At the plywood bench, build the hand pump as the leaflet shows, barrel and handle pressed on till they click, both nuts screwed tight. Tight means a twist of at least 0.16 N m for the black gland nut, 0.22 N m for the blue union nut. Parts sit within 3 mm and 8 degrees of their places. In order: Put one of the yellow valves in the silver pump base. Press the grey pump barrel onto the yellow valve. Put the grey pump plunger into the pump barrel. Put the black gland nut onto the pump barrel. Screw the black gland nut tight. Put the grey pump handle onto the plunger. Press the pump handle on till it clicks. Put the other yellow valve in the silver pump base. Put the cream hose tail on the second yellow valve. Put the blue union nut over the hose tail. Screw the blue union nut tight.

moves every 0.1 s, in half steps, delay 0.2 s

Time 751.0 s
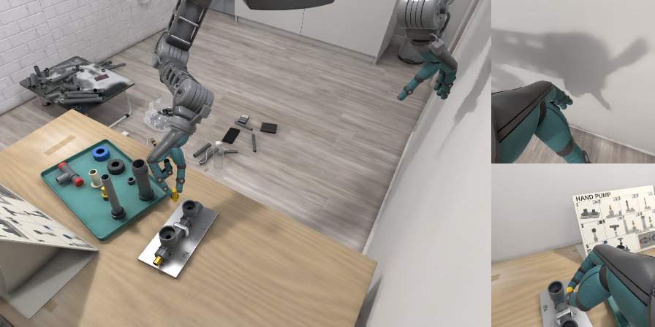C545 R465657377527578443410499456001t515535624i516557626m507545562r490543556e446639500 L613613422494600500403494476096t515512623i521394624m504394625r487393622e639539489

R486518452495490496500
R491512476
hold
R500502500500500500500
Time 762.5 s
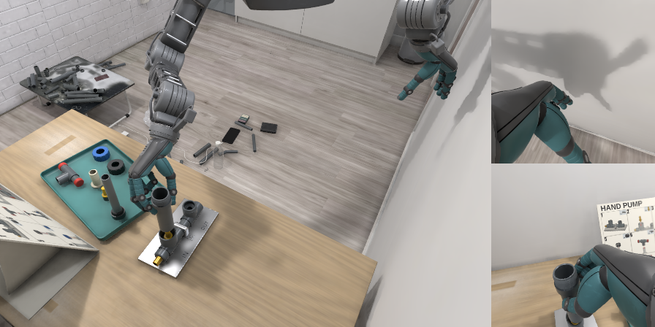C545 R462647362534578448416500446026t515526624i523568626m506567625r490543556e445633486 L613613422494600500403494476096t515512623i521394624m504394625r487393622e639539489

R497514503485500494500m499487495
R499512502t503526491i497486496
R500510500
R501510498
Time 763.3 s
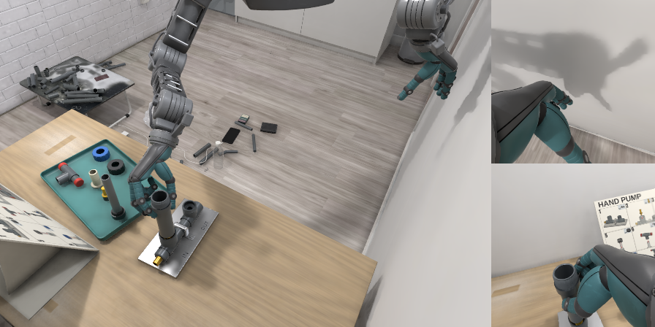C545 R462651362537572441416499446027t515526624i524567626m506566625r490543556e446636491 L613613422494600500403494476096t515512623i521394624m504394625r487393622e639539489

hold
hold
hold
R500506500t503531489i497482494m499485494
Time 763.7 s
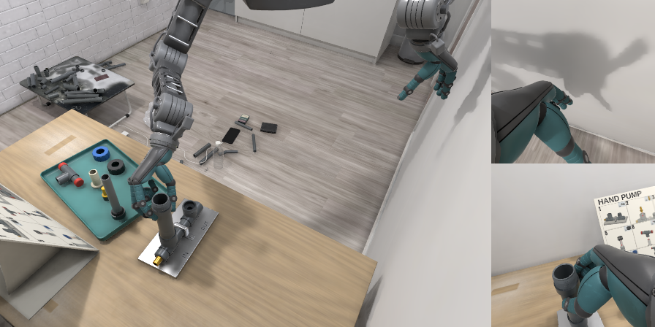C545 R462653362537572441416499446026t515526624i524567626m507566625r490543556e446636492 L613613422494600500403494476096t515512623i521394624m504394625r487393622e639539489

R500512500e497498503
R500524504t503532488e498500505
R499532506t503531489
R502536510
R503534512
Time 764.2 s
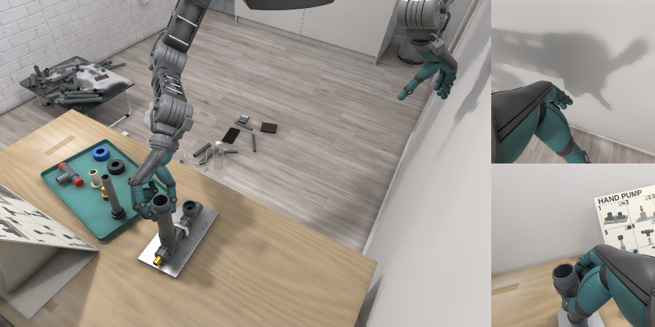C545 R462654361537572441416498446026t516526624i524567626m506566625r490543556e446636492 L613613422494600500403494476096t515512623i521394624m504394625r487393622e639539489

hold
hold
R503516503
R504508502t499531488
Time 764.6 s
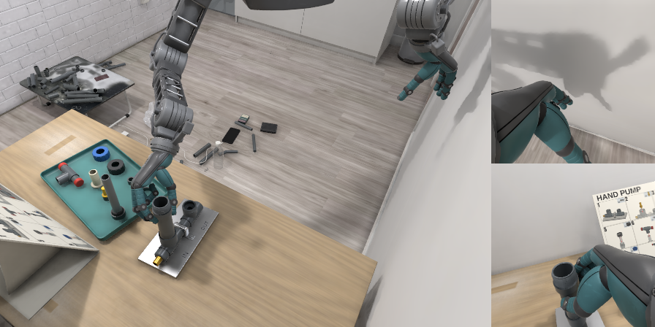C545 R461657362537571440416498446026t518526624i524567626m507566625r490543556e446637494 L613613422494600500403494476096t515512623i521394624m504394625r487393622e639539489

R502504501
R501500498
R501500498
hold
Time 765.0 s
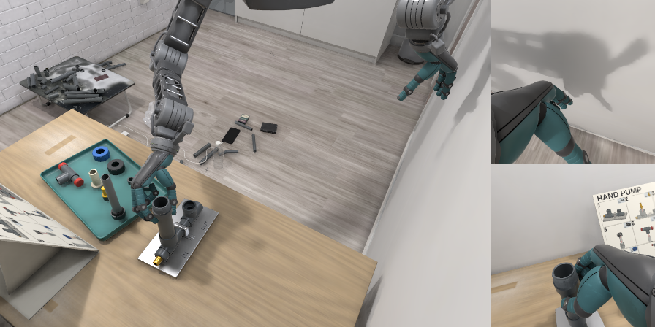C545 R462657362536572441416498446026t517525624i523567626m506566625r490543556e446637493 L613613422494600500403494476096t515512623i521394624m504394625r487393622e639539489

hold
Rt500516496i499491498m500493498
Rt501500500i500500501m500499500
Rt500498500i500502500m500502500
Rt500497500i500504500m500504500
Rt499491500i500510499m500511500r500499502
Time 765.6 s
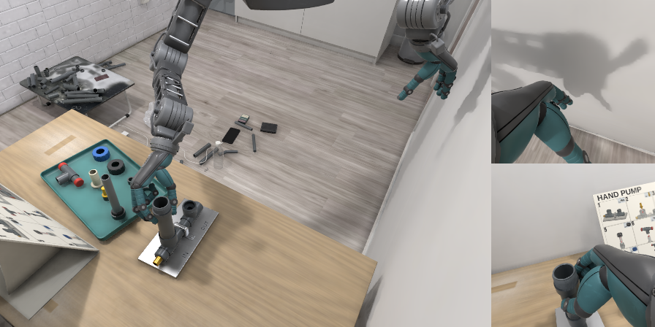C545 R461656362536572441416499446029t516523624i523568626m506567625r490543556e446637492 L613613422494600500403494476096t515512623i521394624m504394625r487393622e639539489

Rm500511500r500499505
R500498500t499495500i500505500m500506500r500499505
Ri500501500r500499506
R494490508t500501500r500499505
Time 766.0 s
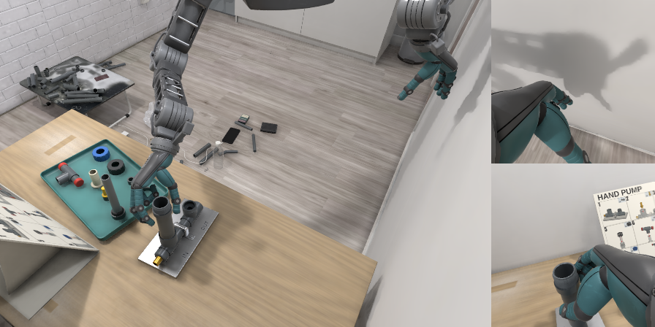C545 R462657362537572441416499446047t515515624i523578625m506578625r490542559e446637492 L613613422494600500403494476096t515512623i521394624m504394625r487393622e639539489

R486472522r500499504
R476456544499504502500t500506500i500495500m500495500
R470446563499508502500t500505500e470496548
R459452574497514501500t500505500i500495500e471498560
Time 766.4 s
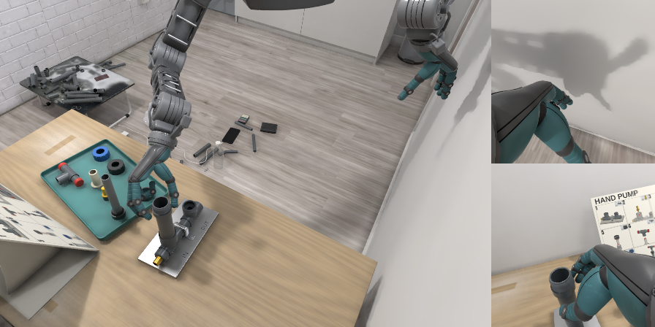C545 R460653365536572441416499446046t515516624i523577625m506577625r490541565e445636494 L613613422494600500403494476096t515512623i521394624m504394625r487393622e639539489

R443464575497520501500t500508499i500496499m500497499e480500565
R431478572497520501500t500501500i500499500m500499500e485502568
R422488568498518499500t500507498i500496499m500496499r500500499e488498567
R415500563499518497500t500497501i500501501m500500501r500500501e489496565
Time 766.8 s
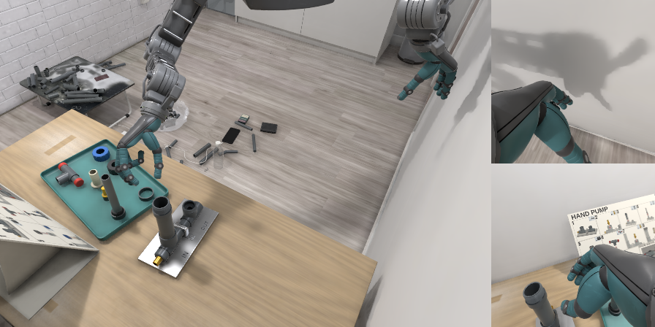C545 R449644380529571436410497456032t515524624i523571625m506572625r490540566e440636506 L613613422494600500403494476096t515512623i521394624m504394625r487393622e639539489

R411508557499516497500i500501500
R416520546500514496500r500500501
R425534535500510496500t500499500m500501500
R444542519499508497500
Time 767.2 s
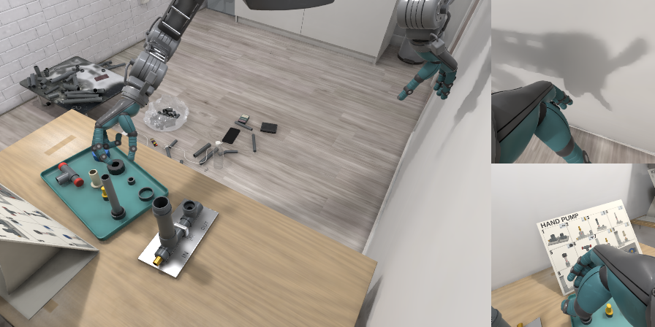C545 R431644393522570432406498467034t515522625i523571625m506571625r490540566e437635520 L613613422494600500403494476096t515512623i521394624m504394625r487393622e639539489

R471544502501506498500e506502507
R490534493
R498516495500502500500
hold
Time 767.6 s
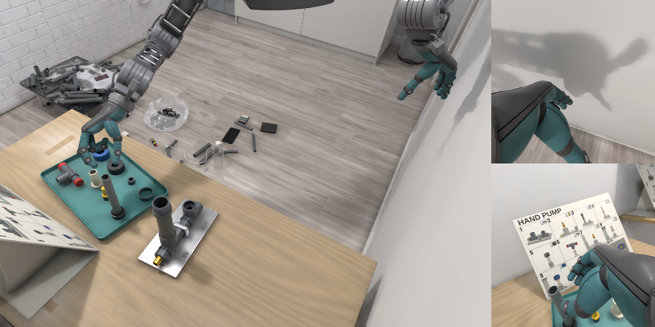C545 R422652396520570431404501472035t515522624i523572625m506572625r490540566e438635526 L613613423494600500403494476096t515512623i521394624m504394625r487393622e639539489

hold
hold
R504516480
R510534463
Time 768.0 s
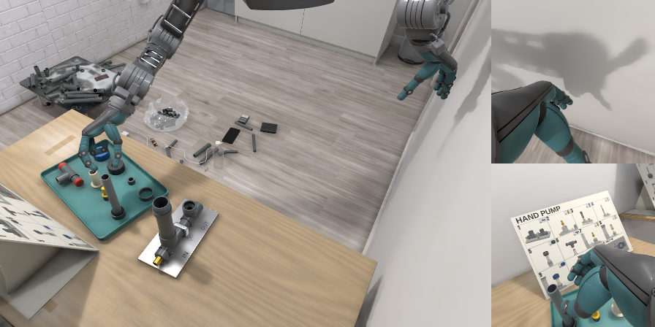C545 R421653395520570431404500473035t515522624i523572625m506572625r490540566e439636525 L613613423494600500403494476096t515512623i521394624m504394625r487393622e639539489

R515540456
R512534464t500506500i500495500m500494500
R506522481t500512500i500489500m500488500
R501510494t500512500i500489500m500488500
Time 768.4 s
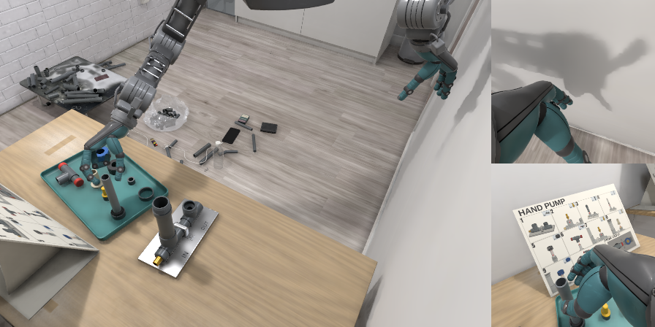C545 R424660388520570431404500473035t515522624i523571625m506572625r490540566e441638520 L613613422494600500403494476096t515512623i521394624m504394625r487393622e639539489

Rt500506500i500494500m500498500
R500500500t500505498i500499499m500499498r500500499
Rt501512496i499497498m500496497r500500497
Rt501516494i499493497m499492497
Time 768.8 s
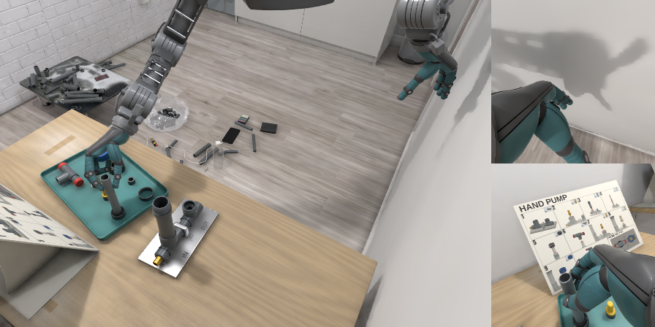C545 R424662387520570431404500473017t515531625i524562626m506563626r490540566e442639517 L613613422494600500403494476096t515512623i521394624m504394625r487393622e639539489

Rr500500497
Ri499492498r500500497
Rr500500497
Rr500500497
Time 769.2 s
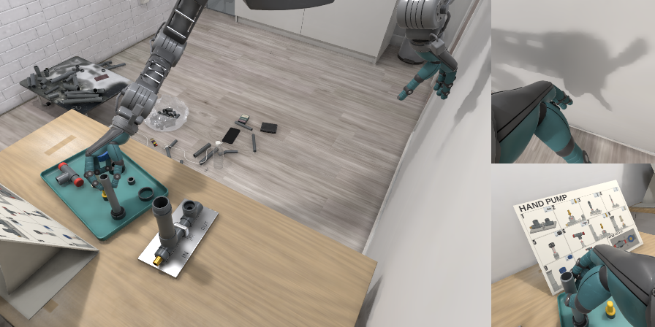C545 R424662387520570431404500473014t515533624i524563625m506562625r490541563e442639517 L613613422494600500403494476096t515512623i521394624m504394625r487393622e639539489

Rr500500497
hold
R501496498r500501497
R501474498500498500500e484492497
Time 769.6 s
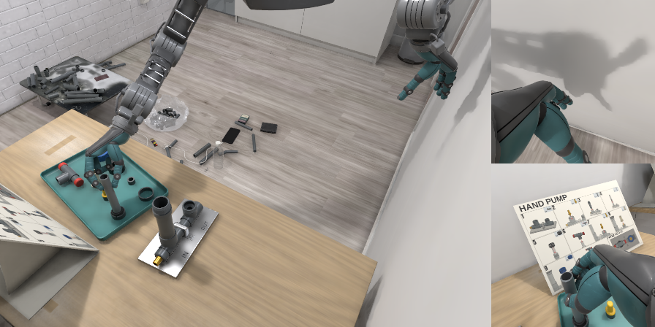C545 R424662387520570431404500473014t515533624i524563625m506562625r490541559e442639517 L613613422494600500403494476096t515512623i521394624m504394625r487393622e639539489

R502448495500496500500e475486491
R515426485503490499500r500501499e466478478
R533416475505484498500e463474464
R547412473507482499500e467474457
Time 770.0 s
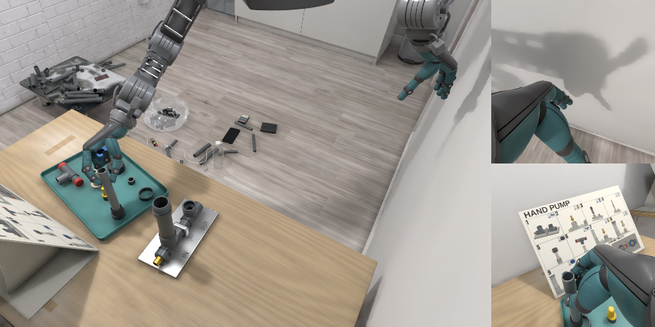C545 R424655386521570432404501471014t515533624i524562625m506562625r490542557e440637517 L613613423494600500403494476096t515512623i521394624m504394625r487393622e639539489

R555414474506482501500e473476453
R561416477504484502500e480476452
R563418476502486501500e486478448
R566422475500486500500e490478443
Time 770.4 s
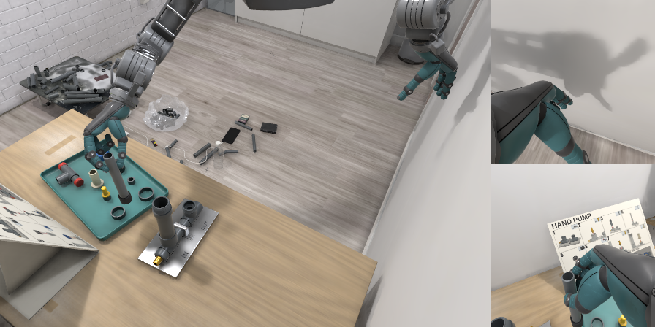C545 R435637381529573438409502459014t515533624i524563625m506562625r490542556e433632508 L613613422494600500403494476096t515512623i521394624m504394625r487393622e639539489

R567424473499488502500e494478438
R568426469499490502500e500476432
R570430465499492502500
R565448457499492502500
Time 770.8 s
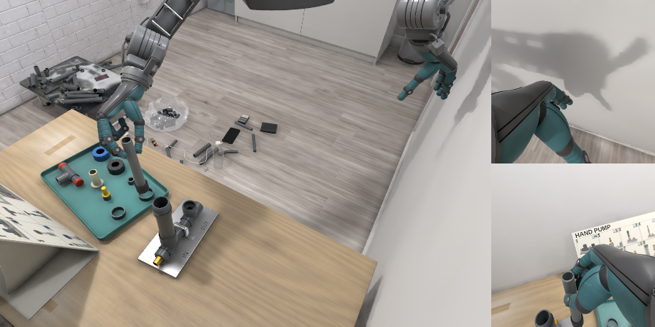C545 R449620375534573441413501451014t515533624i524563625m506562625r490542556e431627496 L613613423494600500403494476096t515512623i521394624m504394625r487393622e639539489

R555468450499494502500
R533492451500496500500i498492497r499501500
R513510462500496500500
R503516479
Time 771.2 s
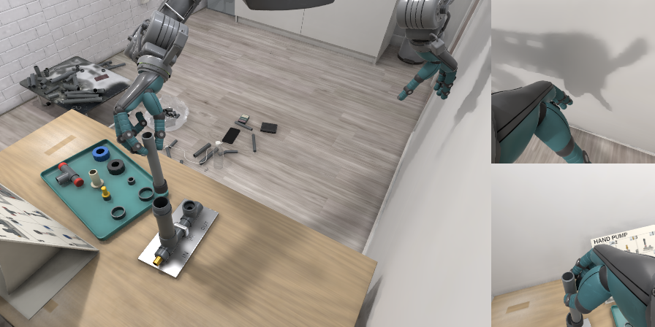C545 R462611366535574442415499447014t515533624i524563625m506562625r490542556e434623481 L613613422494600500403494476096t515512623i521394624m504394625r487393622e639539489

hold
hold
hold
R500502500499500502500
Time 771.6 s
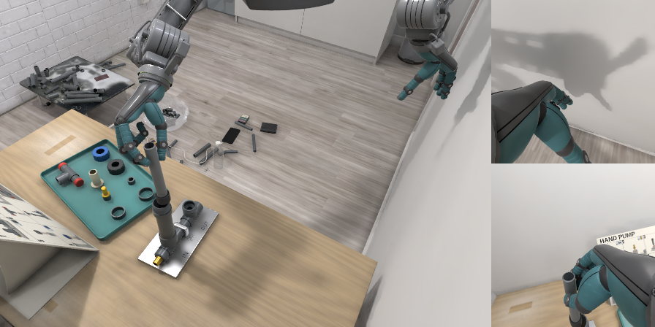C545 R463613362536574443416500446014t515533624i523562625m506561625r489543556e436622478 L613613422494600500403494476096t515512623i521394624m504394625r487393622e639539489

R497506501501500507500
R497510501502502510500
R498510499
R498510499
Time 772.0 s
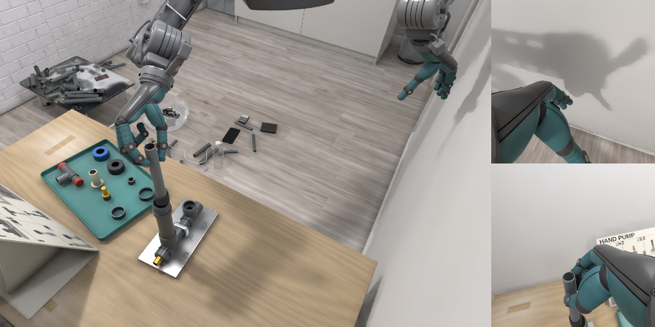C545 R462614362534575443416497446014t515533624i523562625m506561625r489543556e436622478 L613613422494600500403494476096t515512623i521394624m504394625r487393622e639539489

R500512500
R500512500
R500512500e496498505
R500512500
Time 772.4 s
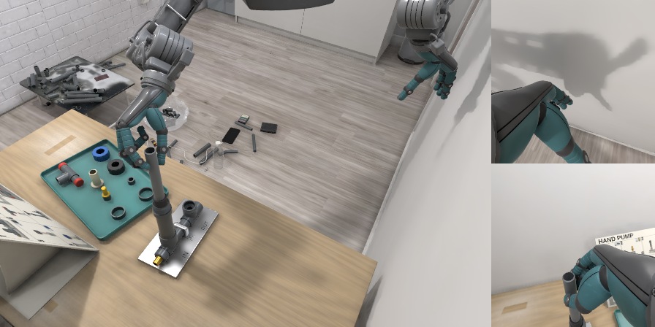C545 R462616362532576443416496447014t515533624i523562625m506561625r489543556e436622478 L613613422494600500403494476096t515512623i521394624m504394625r487393622e639539489

hold
hold
hold
R500514500
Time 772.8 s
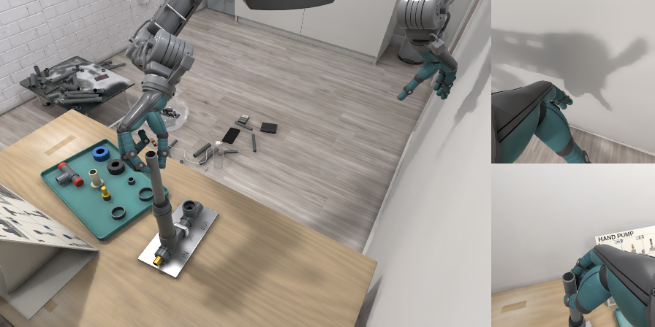C545 R462618362532576443416496447014t515533624i523562625m506561625r489543556e435622479 L613613422494600500403494476096t515512623i521394624m504394625r487393622e639539489

R500530500
R500542500
R502540501
R500540500
R500540500499500502500
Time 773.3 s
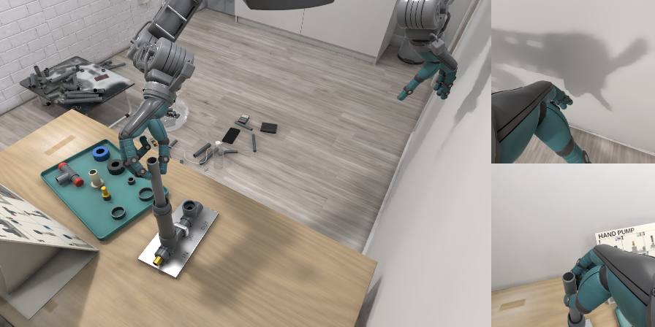C545 R462623362532576443416496446014t515533624i523562625m506561625r489543556e436624481 L613613423494600500403494476096t515512623i521394624m504394625r487393622e639539489

R501540498
R501538498t500513496m500493497e500506511
R500538500
R499532502
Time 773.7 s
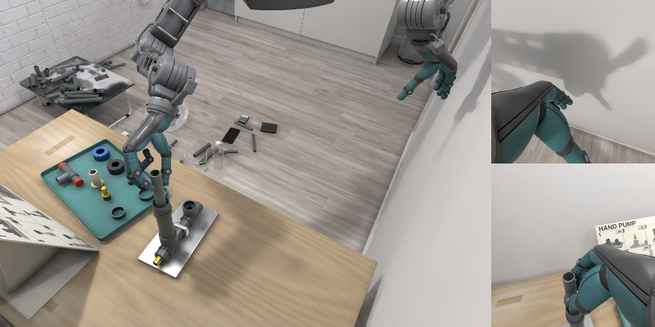C545 R462632362532576443416495446014t515533624i523562625m506561625r489543556e437627484 L613613423494600500403494476096t515512623i521394624m504394625r487393622e639539489

R502520501
hold
hold
hold
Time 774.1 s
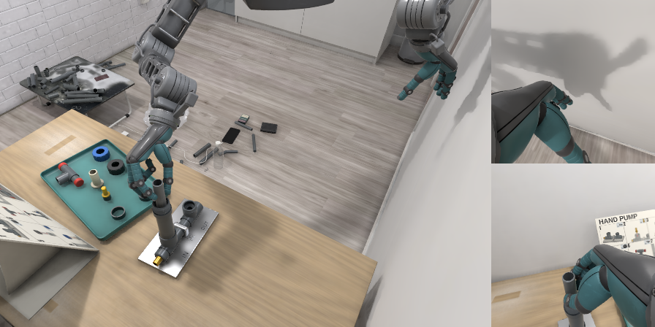C545 R462638362532576443416495447014t515533624i523562625m506561625r489543556e437628486 L613613423494600500403494476096t515512623i521394624m504394625r487393622e639539489

Rt501510497i499494498m500495498
Rt500504499i500498499m500498499
Rt500499500i500501500m500501500
Rt500497500i500503500m500503500
Rt500495500i500505500m500505500
R500502500t500492500i500508500m500509500r500498504
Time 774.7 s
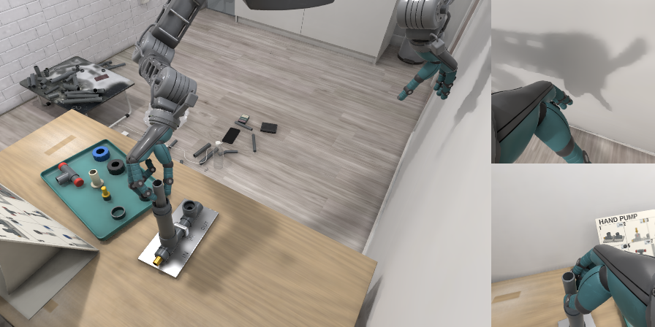C545 R462638362532576443416495447016t515532624i523563625m506562625r489543556e437628486 L613613422494600500403494476096t515512623i521394624m504394625r487393622e639539489

Ri500505501m500506501r500499505
Rr501499505
R499496502r501499505
R491478516i501500500r500499504
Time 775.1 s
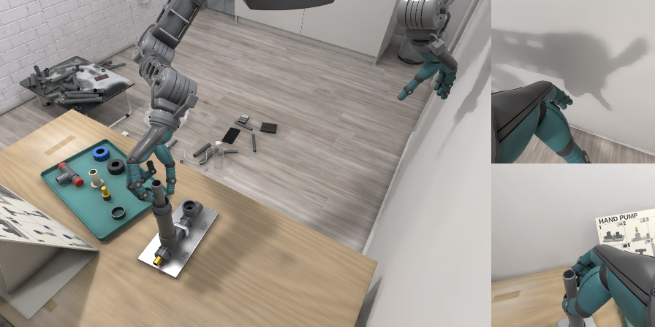C545 R462638362532576443416495446031t515524624i523571625m506570625r489542559e437628486 L613613422494600500403494476096t515512623i521394624m504394625r487393622e639539489

R482456531502498501500t500494501i501506500m500506500r500499504
R474432534505492509500t500486501i500514500m501514500
R473420532512486518500i500512500e449452497
R461422538514480524500e439442504
